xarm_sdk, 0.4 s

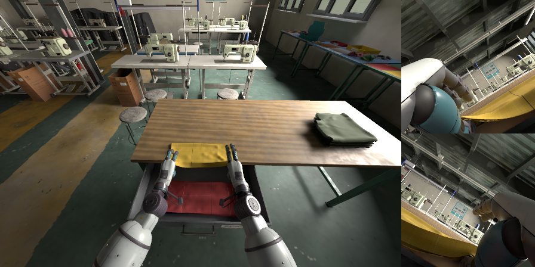R 601 -160 818, 78 3 -62, 62 2 79, 92, tips 18 43 152, 33 152 142, 6 158 149. L 611 149 819, 79 -6 -61, -60 4 -80, 38, tips 19 -48 153, 33 -107 158, 4 -107 159. Base. Head 0 45. Camera 183 0 1472, 71 0 -71, 0 -100 0
right.set_servo_cartesian([600.9, -159.7, 818.4, 128.3, 0.0, 92.1])
right.set_gripper_position(658)
right.move_thumb(18.2, 42.7, 152.4)
right.move_index(33.2, 152.3, 142.4)
right.move_middle(6.3, 158.2, 148.7)
left.set_servo_cartesian([611.0, 149.4, 818.8, -127.3, -0.1, -94.3])
left.set_gripper_position(273)
left.move_thumb(19.0, -48.3, 153.1)
left.move_index(32.9, -106.5, 158.1)
left.move_middle(4.1, -107.1, 159.0)
base.move(0.0, 0.0, 0.0)
head.move(0.0, 45.0)

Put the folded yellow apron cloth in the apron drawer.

right.set_gripper_position(664)
right.move_thumb(18.2, 42.6, 152.4)
right.move_index(32.6, 153.1, 141.9)
right.move_middle(6.3, 158.4, 148.6)
left.set_servo_cartesian([610.8, 149.4, 818.7, -127.5, 0.0, -94.2])
left.set_gripper_position(62)
left.move_thumb(18.9, -48.4, 153.1)
left.move_index(30.4, -74.6, 155.2)
left.move_middle(5.8, -76.2, 152.2)
base.move(0.1, 0.1, 0.0)
